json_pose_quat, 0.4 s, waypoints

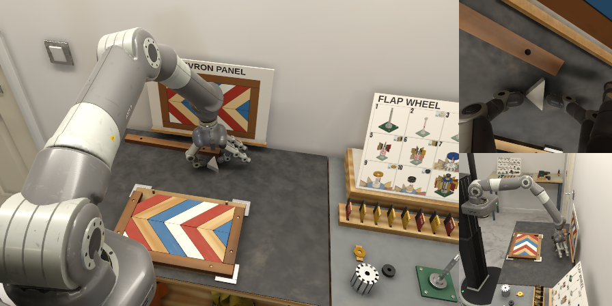R 727 66 869, 4 -5 -100, 58 -81 6, 39, tips 0 -32 158, 30 125 157, 0 30 161, -30 124 157. Base. Camera -117 -325 1794, 68 26 -69, 38 -92 3
{"arm": {"position": [0.727, 0.066, 0.869], "rotation": [0.030, 0.952, 0.304, 0.011], "gripper": 0.039, "thumb": [0.000, -0.032, 0.158], "index": [0.030, 0.125, 0.157], "middle": [0.000, 0.030, 0.161], "ring": [-0.030, 0.124, 0.157]}, "base": [0.000, 0.000, 0.000]}

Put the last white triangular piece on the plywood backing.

{"arm": {"position": [0.727, 0.066, 0.868], "rotation": [0.030, 0.952, 0.303, 0.012], "gripper": 0.029, "thumb": [0.000, -0.027, 0.158], "index": [0.030, 0.124, 0.157], "middle": [0.000, 0.025, 0.161]}}
